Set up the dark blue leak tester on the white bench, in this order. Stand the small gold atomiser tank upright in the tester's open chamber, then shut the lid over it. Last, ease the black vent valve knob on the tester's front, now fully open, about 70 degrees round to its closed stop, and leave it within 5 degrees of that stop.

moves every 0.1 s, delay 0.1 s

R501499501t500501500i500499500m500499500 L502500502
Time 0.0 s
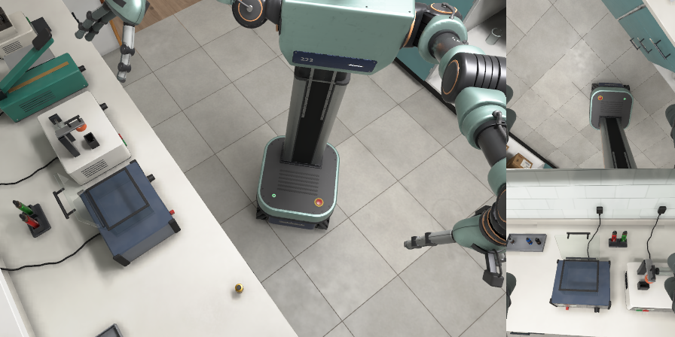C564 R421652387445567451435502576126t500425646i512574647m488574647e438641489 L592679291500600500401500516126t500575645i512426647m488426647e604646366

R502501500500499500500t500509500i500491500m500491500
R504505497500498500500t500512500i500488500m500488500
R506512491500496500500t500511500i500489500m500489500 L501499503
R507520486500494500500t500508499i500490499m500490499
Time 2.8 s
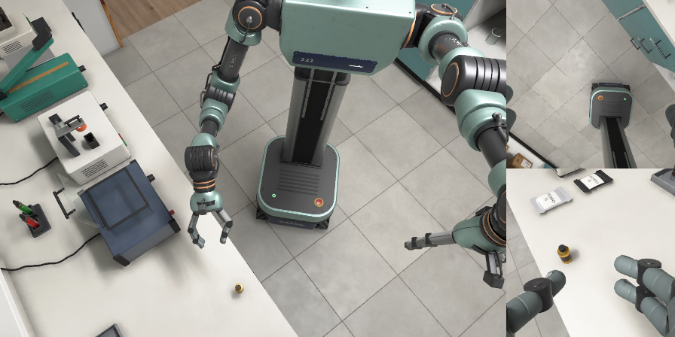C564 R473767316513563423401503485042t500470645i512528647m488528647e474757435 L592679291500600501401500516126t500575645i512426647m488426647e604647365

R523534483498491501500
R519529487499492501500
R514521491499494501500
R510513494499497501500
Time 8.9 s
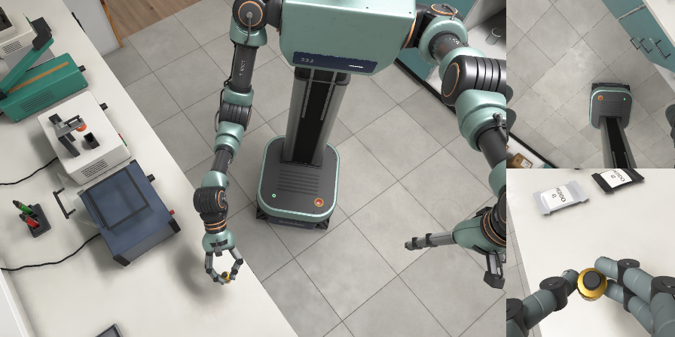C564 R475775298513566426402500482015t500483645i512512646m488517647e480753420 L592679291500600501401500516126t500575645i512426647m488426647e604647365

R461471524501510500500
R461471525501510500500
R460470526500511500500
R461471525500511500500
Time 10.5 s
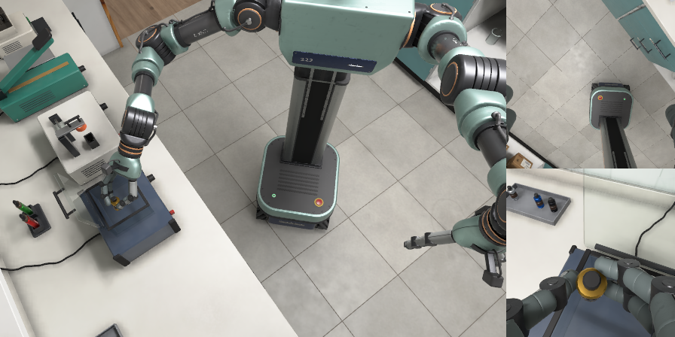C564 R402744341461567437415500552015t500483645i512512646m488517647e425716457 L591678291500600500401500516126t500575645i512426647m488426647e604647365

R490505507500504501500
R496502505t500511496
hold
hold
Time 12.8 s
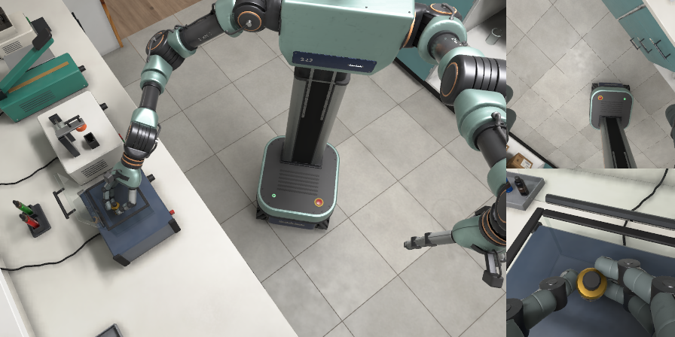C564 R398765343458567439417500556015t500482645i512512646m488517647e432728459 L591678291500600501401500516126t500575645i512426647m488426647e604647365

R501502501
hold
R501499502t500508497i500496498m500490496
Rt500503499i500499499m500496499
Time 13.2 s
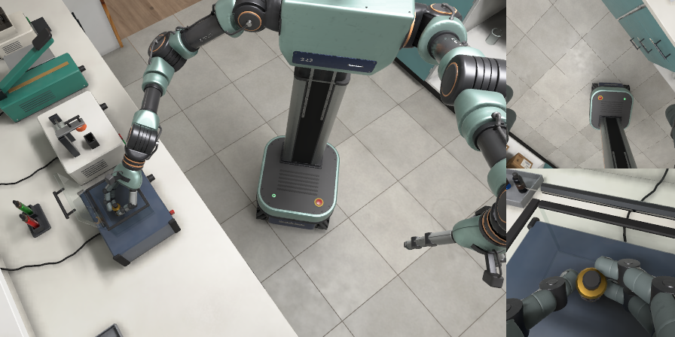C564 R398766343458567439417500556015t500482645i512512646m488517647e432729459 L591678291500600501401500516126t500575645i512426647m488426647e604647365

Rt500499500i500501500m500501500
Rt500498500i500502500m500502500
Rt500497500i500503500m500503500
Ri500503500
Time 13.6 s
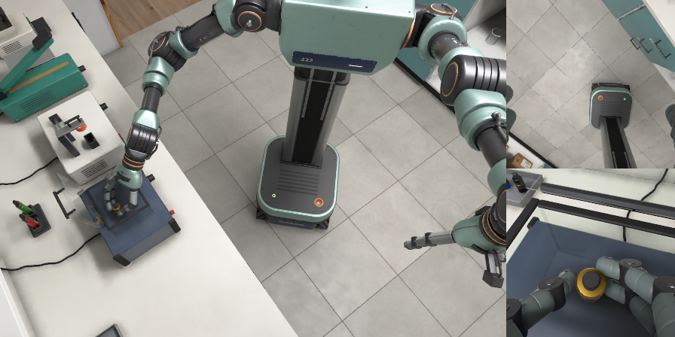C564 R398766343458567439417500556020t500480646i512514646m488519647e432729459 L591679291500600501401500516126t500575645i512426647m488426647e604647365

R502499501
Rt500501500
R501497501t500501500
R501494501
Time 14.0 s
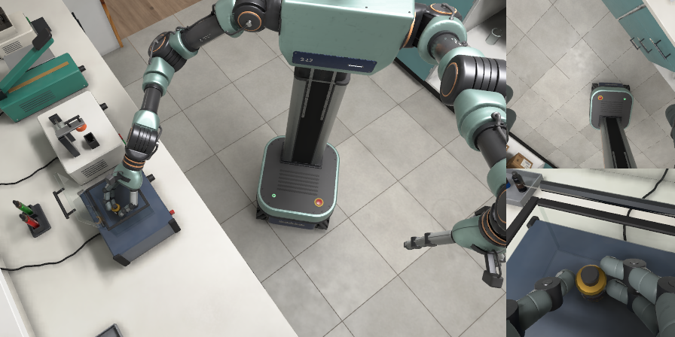C564 R398766343458567439417500556023t500479646i512516646m488521647e433729459 L591679291500600501401500516126t500575645i512426647m488426647e604647365

R501489501
R502482501
R502475502
R501469502
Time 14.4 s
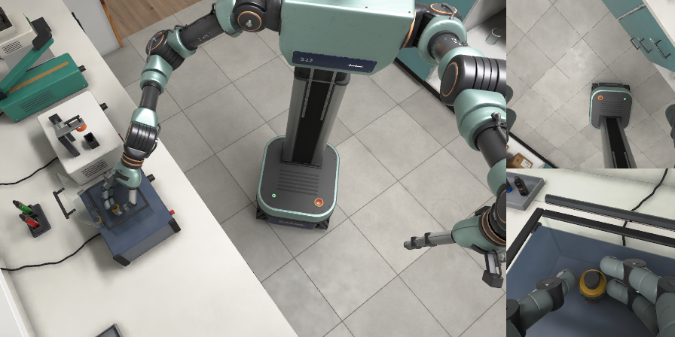C564 R398761343458567439417500556022t500479646i512516646m488521647e429724459 L591679291500600501401500516126t500575645i512426647m488426647e604647365

R501467501i500503500
R501470501m500499500
R501478502i500503500
R501488502
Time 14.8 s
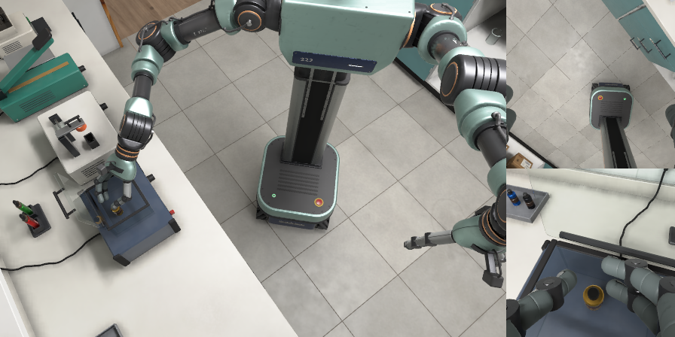C564 R398750343458567439417500556023t500479646i512518646m488521647e426717459 L591678291500600501401500516126t500575645i512426647m488426647e604647365

R501495501
hold
hold
R501498502494508492500t500504500i500496500m500495500
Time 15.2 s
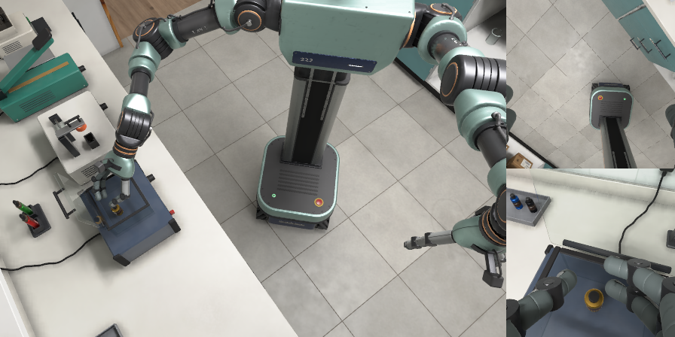C564 R398747343458567439417500556024t500479646i512520646m488520647e425715459 L591678291500600501401500516126t500575645i512426647m488426647e604647365

R501498502488517484500t500503499i500498500m500497499
R501499502484525477500t500508497i500494498m500493497
R502499502480532471500t500502500i500499500m500498500
R502498502478535468500t500506499i500496499m500495499
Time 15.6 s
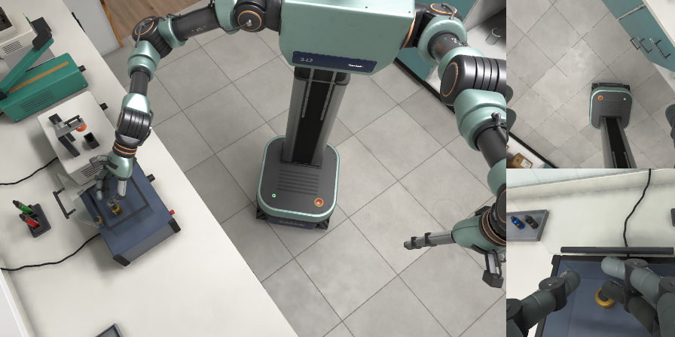C564 R398747343458567438442532574014t500485644i512516646m488515645e425715459 L591678291500600501401500516126t500575645i512426647m488426647e604647365

R501498502478535468500t500498501i500500501m500500501
R501499502478535468500t500503499i500497499m500498499
R501499501477536467500t500497501i500500501m500502501
R501498501477536467500
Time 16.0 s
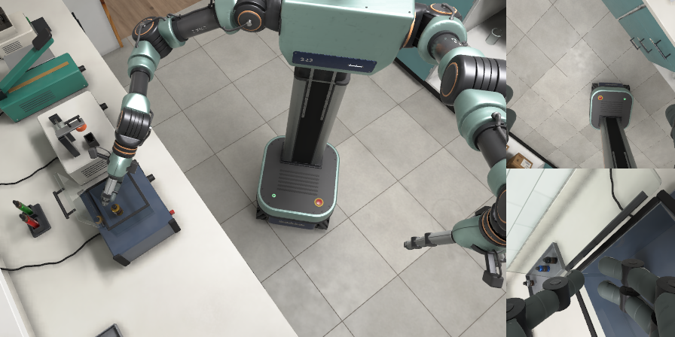C564 R398747343459567439509570571010t500486644i512514646m488513646e425715459 L591679291500600501401500516126t500575645i512426647m488426647e604647365

R501498502478535468500i500501501
R502498502478536468500
R502498502478535468500
R501498502477535469500
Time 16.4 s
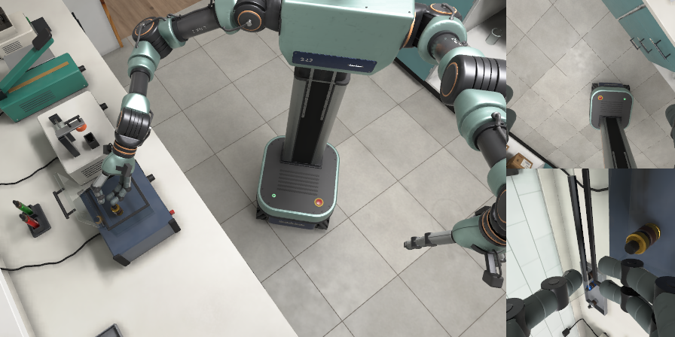C564 R398747343459567439571566524014t500484645i512515647m488515647e425715459 L591678291500600501401500516126t500575645i512426647m488426647e604647365

R501499502477536468500
R502499502478535468500
R501498502477535467500
R501498502477536467500
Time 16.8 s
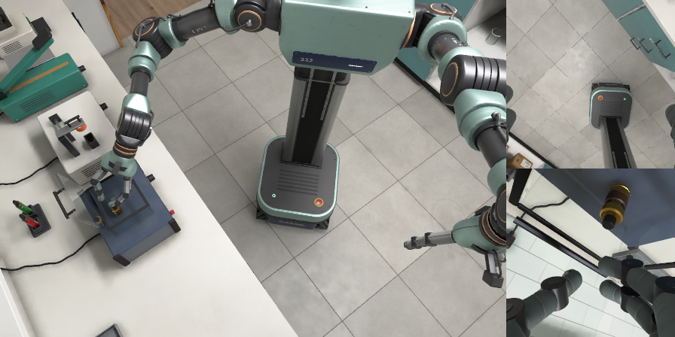C564 R398747343458567438590522463014t500484645i512515647m488515647e424714459 L591678291500600501401500516126t500575645i512426647m488426647e604647365

R501499502478535469500
R501498501482529474500
R502497501486521480500
R503494499491510488500
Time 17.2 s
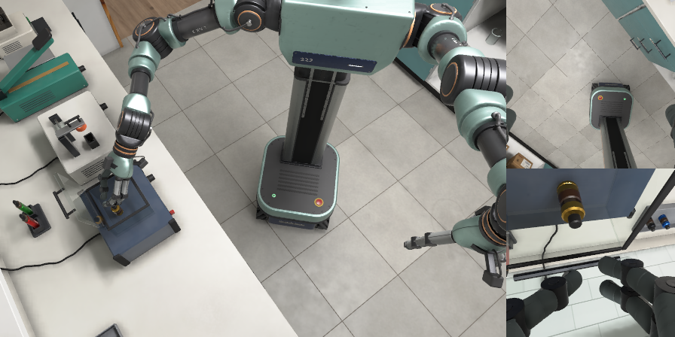C564 R398747343458567439562471427014t500484645i512515647m488515647e425715459 L591678291500600501401500516126t500575645i512426647m488426647e604647365

R505488495493501495500
R508479489492496497500
R511471484489493496500
R512465480486492495500
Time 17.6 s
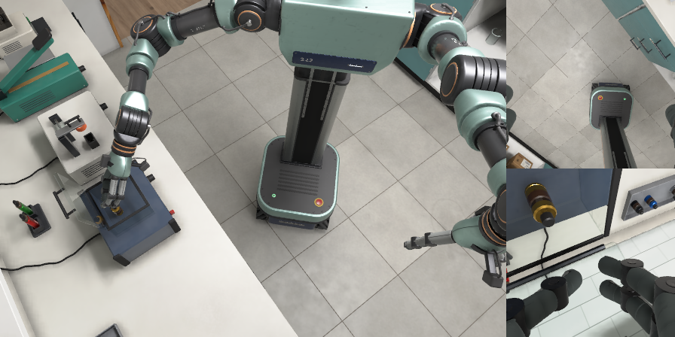C564 R400742340463564433557458429014t500484645i512515647m488515647e423712459 L591678291500600501401500516126t500575645i512426647m488426647e604647365

R512462479485491495500
R511462480484491495500
R508463481483492494500
R505466482482493494500
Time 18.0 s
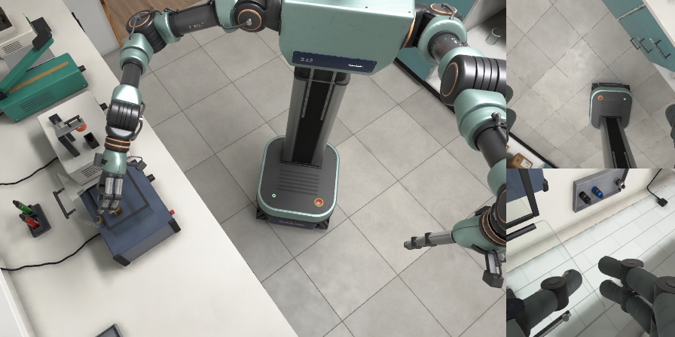C564 R405724329479547414560437451014t500484645i512515647m488515647e422707458 L591679291500600501401500516126t500575645i512426647m488426647e604647365

R501469484482494495500
R497471486482495495500
R493474488482496495500
R489477490482498494500
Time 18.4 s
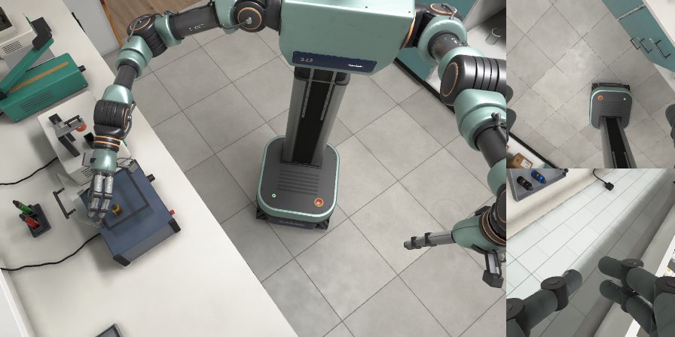C564 R405712322489527404558424471014t500484645i512515647m488515647e423710456 L591678291500600501401500516126t500575645i512426647m488426647e604647365

R487480491482500494500
R486483493482502494500
R485486494482504494500
R485489496484505493500
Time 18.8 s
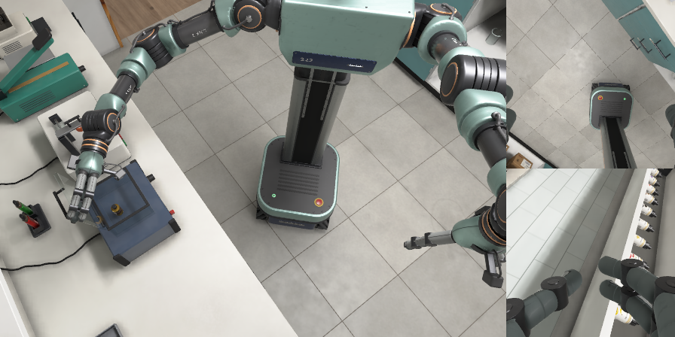C564 R398702316490498401549413497014t500484645i512515647m488515647e427719449 L591678291500600501401500516126t500575645i512426647m488426647e604647365

R486491498486506493500
R487494499488508493500
R487496500489508492500
R488497501490508491500
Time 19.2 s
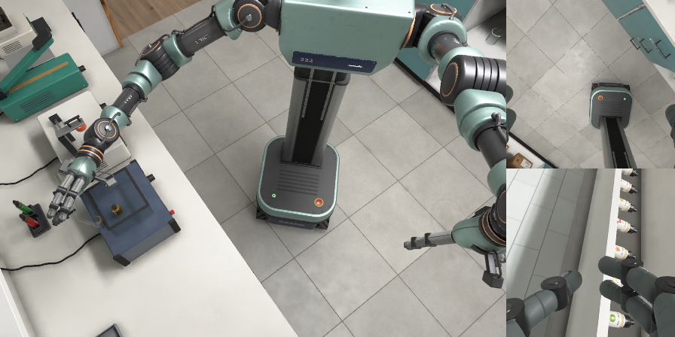C564 R390699315478480404539409510014t500484645i512515647m488515647e431725444 L591678291500600501401500516126t500575645i512426647m488426647e604647365

R489498501492509491500
R489498500494510490500
R490500500497511489500
R490501499500512487500
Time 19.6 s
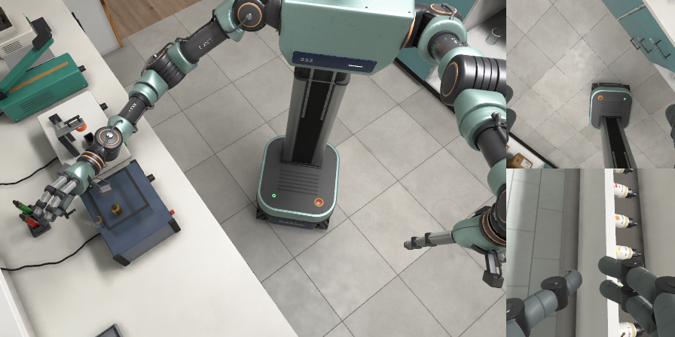C564 R384699314463474411528405517014t500484645i512515647m488515647e434729440 L591678291500600501401500516126t500575645i512426647m488426647e604647365

R489503498502512484500
R491506497504511483500
R492505497505509484500
R493504497507508485500
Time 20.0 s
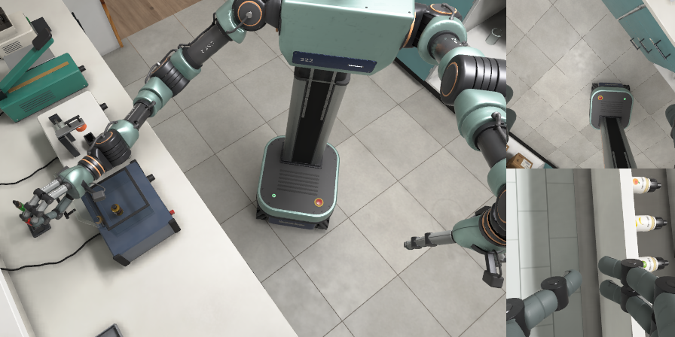C564 R379701313444488418507401510014t500484645i512515647m488515647e437730433 L591678291500600500401500516126t500575645i512426647m488426647e604647365

R494504497509506484500
R495505498510505484500
R495505499510504485500
R496505501511502484500
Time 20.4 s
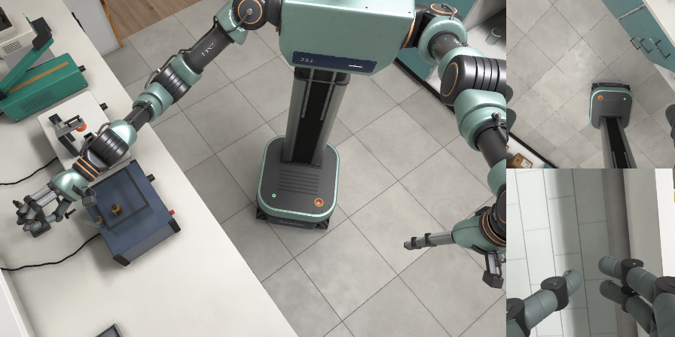C564 R376704311437510423487401498014t500484645i512515647m488515647e438727427 L591678291500600501401500516126t500575645i512426647m488426647e604647365

R496506502511501484500
R496505504511501485500
R496504506511500484500
R496504508510499484500
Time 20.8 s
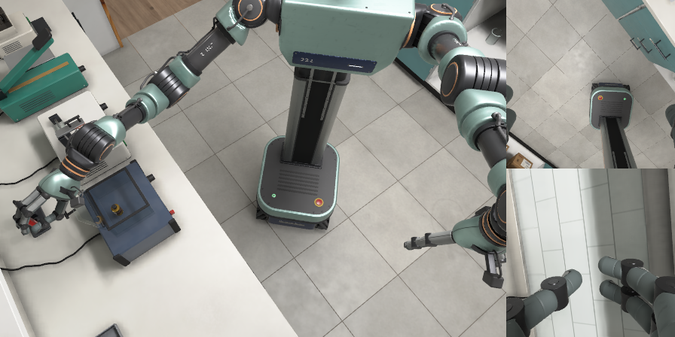C564 R373708312443540429461410480014t500484645i512515647m488515647e437719418 L591678291500600501401500516126t500575645i512426647m488426647e604647365

R496504510510499484500
R497503512510499484500
R498502513510499484500
R499502515510498484500
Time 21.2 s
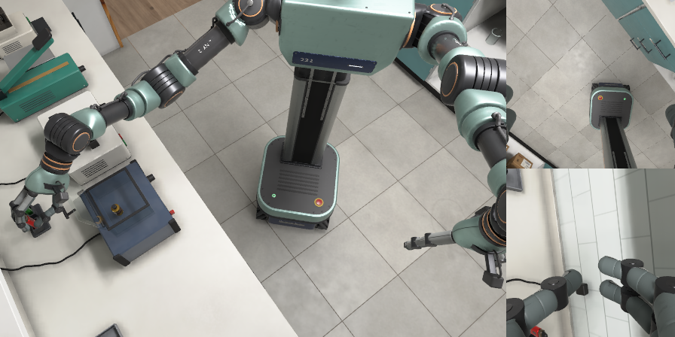C564 R371711316457564436441426466014t500484645i512515647m488515647e436709412 L591678291500600500401500516126t500575645i512426647m488426647e604647365

R500502517509497484500
R501502520509498483500
R501501522508498483500
R503501523507497484500
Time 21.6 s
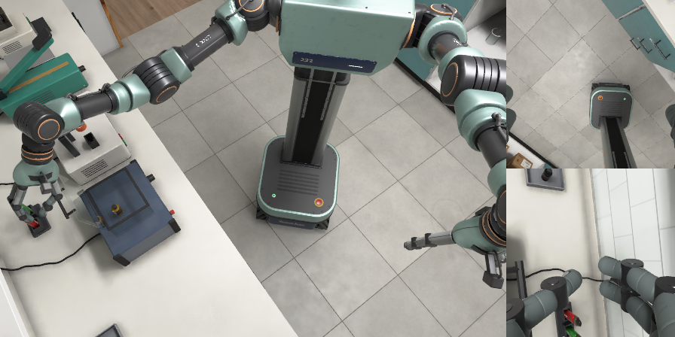C564 R371713323478580445427449455014t500484645i512515647m488515647e434697409 L591678291500600501401500516126t500575645i512426647m488426647e604647365

R504501521507498487500
R505501517505499490500
R505500511503499493500
R504499507
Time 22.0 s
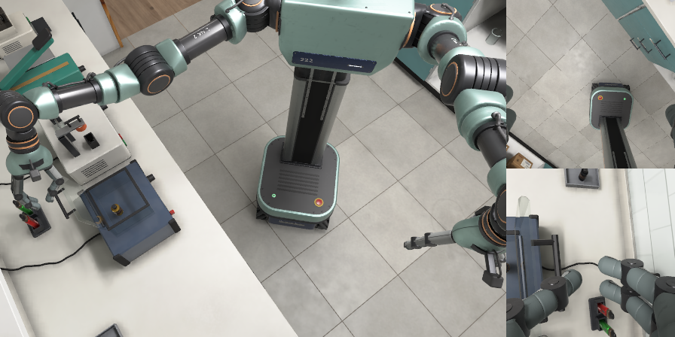C564 R372714331495587452420467449014t500484645i512515647m488515647e433688409 L591678291500600501401500516126t500575645i512426647m488426647e604647365

hold
R502499502
hold
hold
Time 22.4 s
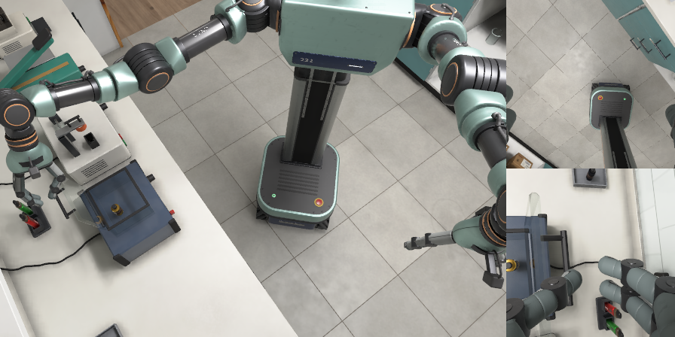C564 R373714332497588452420469448014t500484645i512515647m488515647e433688409 L591678291500600501401500516126t500575645i512426647m488426647e604647365

R503505502
R504511503
R506512505
R508511507500499499500
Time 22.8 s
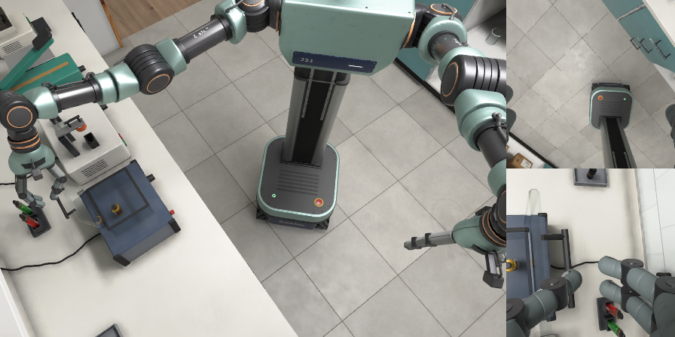C564 R373718332496588452420469448014t500484645i512515647m488515647e433693411 L591678291500600501401500516126t500575645i512426647m488426647e604647365

R512506509502499497500
R516503512503499496500
R518502512503499495500
R518503512503498494500t500497502
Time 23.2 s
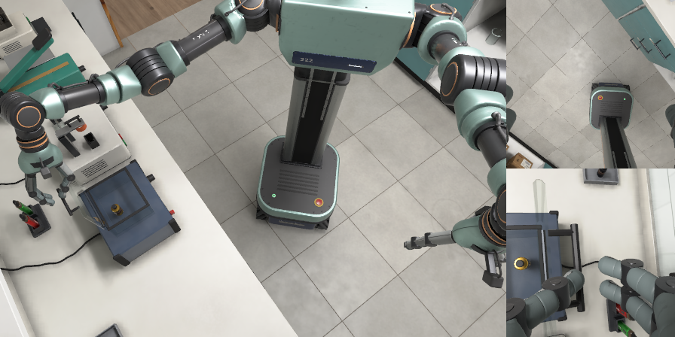C564 R377720335500589454420473447012t500486644i512515647m488515647e432697413 L591678291500600501401500516126t500575645i512426647m488426647e604647365

R517506512503498495500
R516509511504499495500t500497502
R516509510503499495500
R515510510503499496500t500499500i500496500m500496500
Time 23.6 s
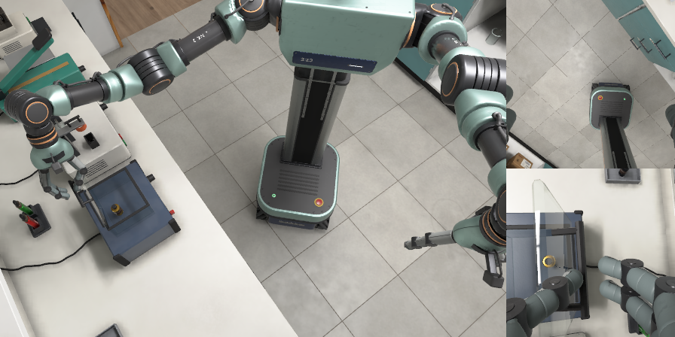C564 R385722341509591460419483444014t500484646i512515647m488515647e430702418 L591678291500600500401500516126t500575645i512426647m488426647e604647365

R513509508502499497500t500501500i500495500m500495500
R509506506501499498500t500502499i500495500m500495500
R508503505501499498500i500495500m500495500
R507501505501500498500i500495500m500495500
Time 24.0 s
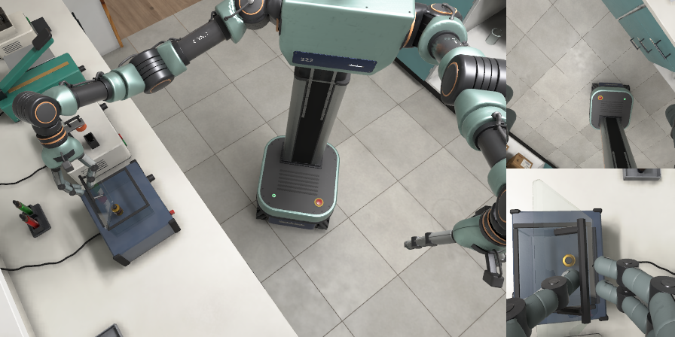C564 R390726344513592463419488442010t500484646i512510647m488511647e429706421 L591679291500600501401500516126t500575645i512426647m488426647e604647365

R507499506i500495500m500495500
R508500506501500499500t500503499i500499499m500498499
R508500506t500507498i500496498m500497498
R509502507501500498500t500510496i500494496m500495497
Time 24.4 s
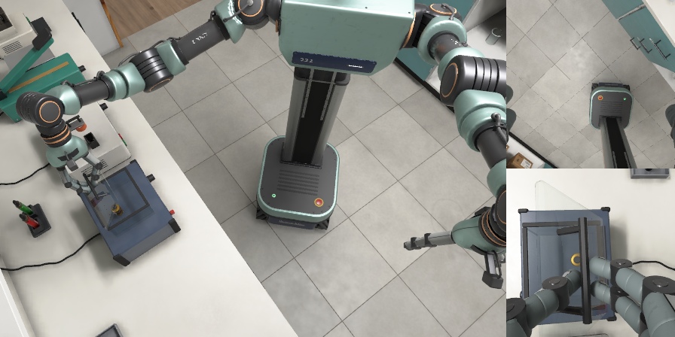C564 R392727346515592464419491442004t500485645i512507647m488506646e429707424 L591678291500600501401500516126t500575645i512426647m488426647e604647365

R512504509502500497500t500510496i500491496m500494497
R517508512502499497500
R519511514502499497500i500490496
R519513515503500496500m500497499
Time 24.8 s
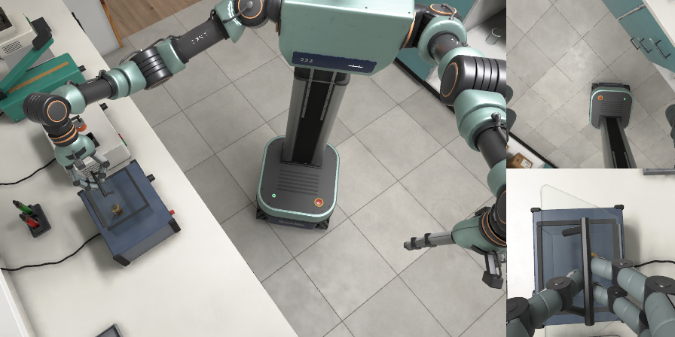C564 R398731349519592467419496441000t500489644i512507646m488502644e427711430 L591679291500600501401500516126t500575645i512426647m488426647e604647365

R518515513503500496500
R517517512503500497500
R515518511502500497500
R513519510502499497500
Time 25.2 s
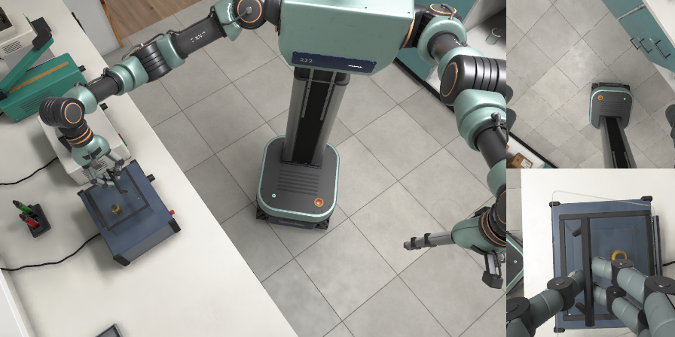C564 R404739354523593471419502442000t500491644i512507646m488501644e426713438 L591678291500600501401500516126t500575645i512426647m488426647e604647365

R510517508502499497500t500504499i500490496m500498499
R508514506501500498500
R506511504i500489496
R505509504500500499500t500504498m500497499
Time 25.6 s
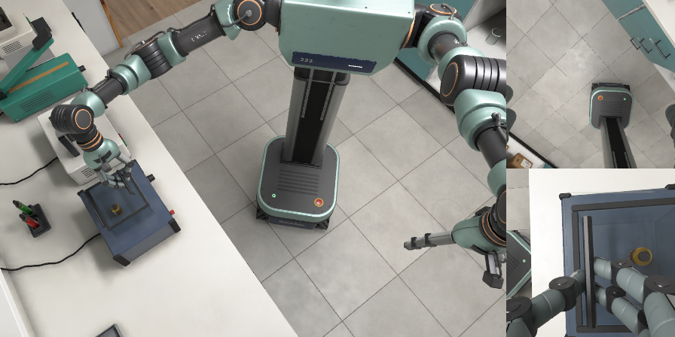C564 R408747357527593473419506442000t500492644i512506646m488501644e426715442 L591678291500600501401500516126t500575645i512426647m488426647e604647365

R504506503t500506497i500493497
R503503502t500504498i500495498
R503501502500500500500t500501500i500498499m500499500
Rt500499500i500501500m500501500
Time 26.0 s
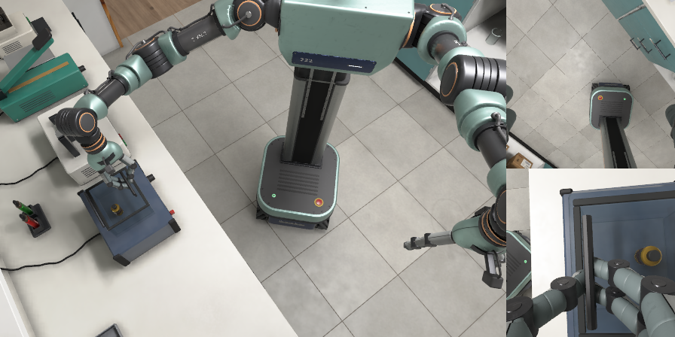C564 R408750357528592474419507442000t500493643i512504646m488501644e426716442 L591678291500600501401500516126t500575645i512426647m488426647e604647365

Rt500497500i500502500m500502500
Rt500496500i500503500m500504500
Rt500495500i500504499m500505500
Rt500496501i500508499m500509501
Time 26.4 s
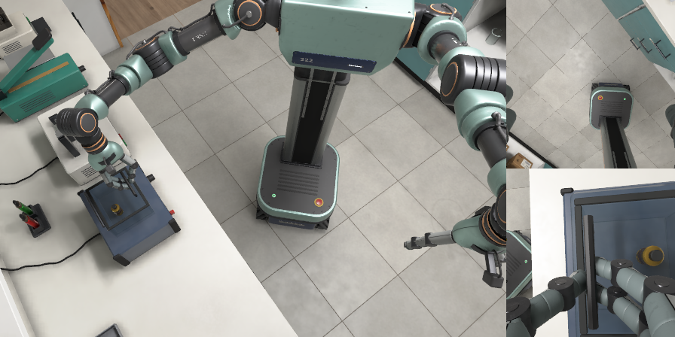C564 R409750357528592474419508442000t500490643i512508646m488504644e426716442 L591678291500600501401500516126t500575645i512426647m488426647e604647365

Rt500496502i500508500m500509502
Rm500507502
Rt500498501i500502501
Rm500504501
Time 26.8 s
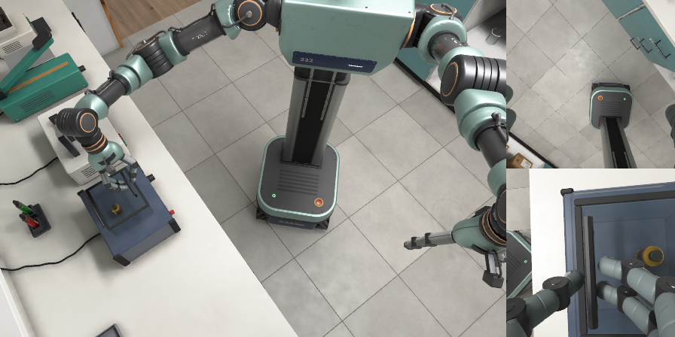C564 R409750357528592474419508442012t500485645i512516646m488512646e426716442 L591678291500600501401500516126t500575645i512426647m488426647e604647365

Rt500499500m500504501
Rm500505502
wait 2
R500496502m500505502
R499491503
R500484502498501499500m500501500
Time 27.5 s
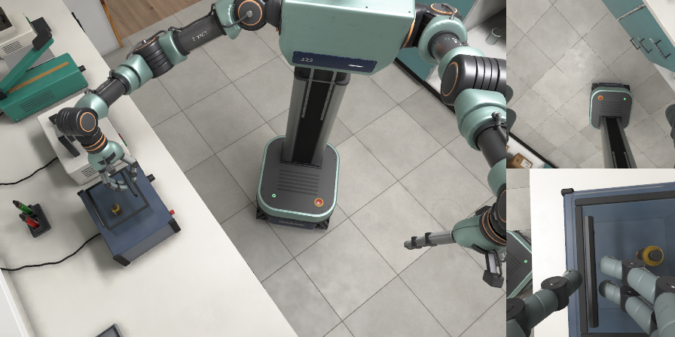C564 R408749357528592474419507442015t500484645i512515647m488517647e426716442 L591679291500600500401500516126t500575645i512426647m488426647e604647365

R502477499496502498500t500495500i500504500m500503499
R508475492492504497500t500492500i500508500m500506499
R515477485489506496500i500507500
R522482480487507495500m500504500
